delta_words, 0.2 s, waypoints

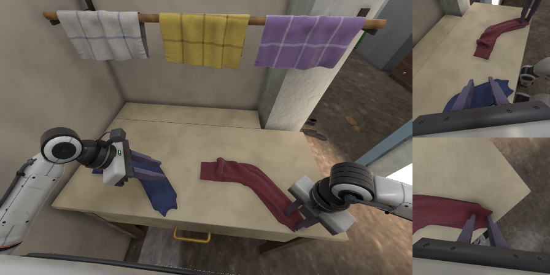R 280 541 133, 0 100 0, 53 0 -85, 34. L -159 460 258, 52 82 23, 41 0 -91, 44. Base. Head 6 49. Camera 1338, 0 75 66, 100 0 0

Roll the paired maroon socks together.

R left 2 down 2 away 2 tipaway 0 close 16 L right 1 away 1 tipaway 0 B500500500
